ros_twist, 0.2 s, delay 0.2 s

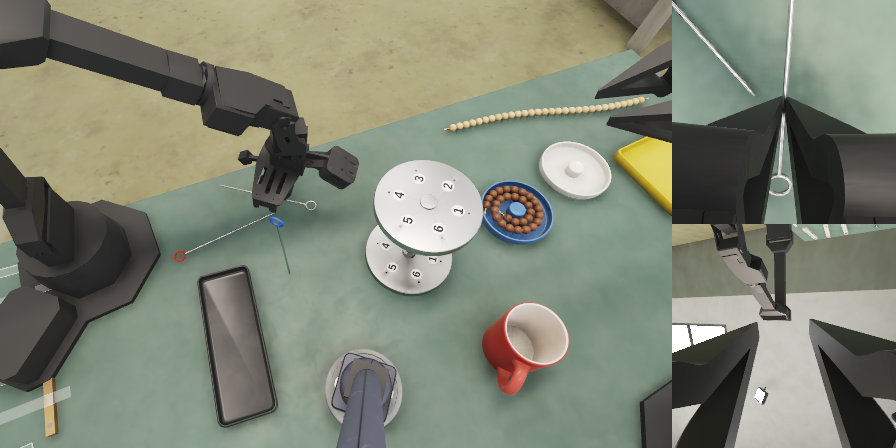R 252 -141 345, -31 93 -20, -95 -32 0, 30. L 252 217 29, -1 13 -99, 100 7 0, 2. Camera -72 18 599, 46 14 -88, 30 -95 1

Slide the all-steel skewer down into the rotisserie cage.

right_twist: {linear: {x: 0.000, y: 0.000, z: 0.000}, angular: {x: 0.00, y: 0.00, z: 0.00}}
right_gripper: {position: 0.030}
left_twist: {linear: {x: 0.000, y: 0.001, z: 0.003}, angular: {x: 0.01, y: 0.00, z: 0.00}}
left_gripper: {position: 0.000}
